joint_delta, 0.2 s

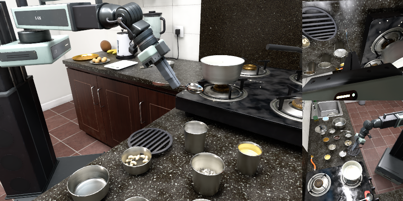R joints 42 108 12 -58 -9, 650 -474 186, 51 -22 -83, 55 82 12, 1. Torso joints 739. Camera 527 -1128 429, 6 91 -41, 100 -9 -5

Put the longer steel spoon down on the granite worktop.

R478497482527583499
